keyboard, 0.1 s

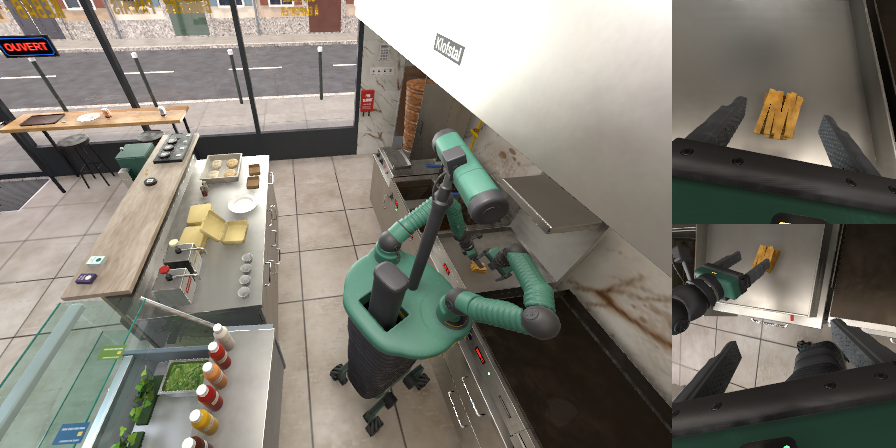R 712 1047 796, 13 90 41, 48 30 -82, 110. L 833 1287 1037, 64 77 -3, -4 -1 -100, 89. Base. Camera 1435, 0 69 72, 100 0 0

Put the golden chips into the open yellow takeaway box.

L> d6 f10 e1 x5
